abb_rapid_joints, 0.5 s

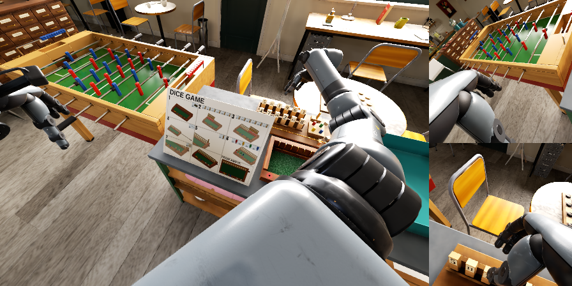R joints 8 68 12 57 67 -68 36, 471 -743 133, 17 43 -88, 49 -82 -30, 34, tips 17 21 124, 26 72 124, 6 72 124, -13 40 66. L joints 60 65 -39 134 61 -97 72, 517 122 354, 0 0 -100, -100 0 0, 96, tips 17 13 122, 29 -106 123, 6 -107 125, -18 -107 121. Torso joints 719. Base. Head -34 54. Camera 112 -42 624, 49 -33 -81, -56 -83 0
T_ROB_R: MoveAbsJ [8.4,67.8,12.3,57.4,67.2,-68.1,36.0], vmax, fine, tool0;
T_ROB_R: g_MoveTo 34.1;
T_ROB_R: Set_thumb [17.0,21.4,123.6];
T_ROB_R: Set_index [25.8,72.0,124.4];
T_ROB_R: Set_middle [5.6,72.1,124.3];
T_ROB_R: Set_ring [-13.1,39.8,66.3];
T_ROB_L: MoveAbsJ [60.2,64.9,-39.0,134.0,61.3,-97.4,72.3], vmax, fine, tool0;
T_ROB_L: g_MoveTo 96.0;
T_ROB_L: Set_thumb [16.9,12.7,122.0];
T_ROB_L: Set_index [29.1,-106.0,123.5];
T_ROB_L: Set_middle [5.6,-106.9,124.6];
T_ROB_L: Set_ring [-18.0,-107.0,121.0];
Set_torso [719.3];
Set_base [0.0,0.0,0.0];
Set_head [-34.0,54.0];

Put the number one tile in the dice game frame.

T_ROB_R: MoveAbsJ [7.9,66.6,11.6,58.3,65.8,-66.7,37.5], vmax, fine, tool0;
T_ROB_R: g_MoveTo 34.7;
T_ROB_R: Set_thumb [17.1,21.0,123.9];
T_ROB_R: Set_index [25.8,73.0,124.7];
T_ROB_R: Set_middle [5.6,72.9,124.5];
T_ROB_L: MoveAbsJ [60.2,64.9,-39.1,133.9,61.3,-97.4,72.3], vmax, fine, tool0;
Set_base [0.1,0.0,0.0];
